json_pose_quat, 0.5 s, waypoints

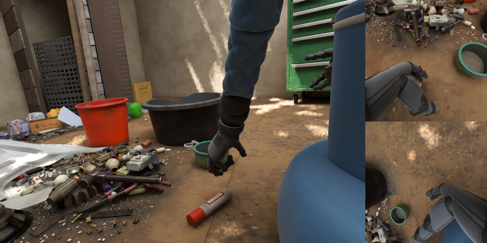R 484 -53 343, 11 91 -41, 24 -42 -88, 96, tips 17 -13 122, 29 106 123, 6 107 125, -13 40 66. L 338 295 115, 36 -51 -78, -7 -85 52, 71, tips 17 -5 124, 28 -92 125, 6 -94 124, -13 -40 67. Camera -244 457 398, 97 -5 -24, -7 -99 -10
{"right": {"position": [0.484, -0.053, 0.343], "rotation": [0.533, -0.836, -0.071, -0.110], "gripper": 0.096, "thumb": [0.017, -0.013, 0.122], "index": [0.029, 0.106, 0.123], "middle": [0.006, 0.107, 0.125], "ring": [-0.013, 0.040, 0.066]}, "left": {"position": [0.338, 0.295, 0.115], "rotation": [0.271, 0.944, 0.014, 0.185], "gripper": 0.071, "thumb": [0.017, -0.005, 0.124], "index": [0.028, -0.092, 0.125], "middle": [0.006, -0.094, 0.124], "ring": [-0.013, -0.040, 0.067]}}

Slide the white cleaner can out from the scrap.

{"right": {"position": [0.484, -0.053, 0.344], "rotation": [0.530, -0.837, -0.073, -0.112], "index": [0.029, 0.106, 0.124]}, "left": {"position": [0.312, 0.335, 0.095], "rotation": [0.172, 0.956, -0.225, 0.076], "gripper": 0.046, "thumb": [0.017, -0.017, 0.124], "index": [0.026, -0.078, 0.125], "middle": [0.006, -0.078, 0.124]}}
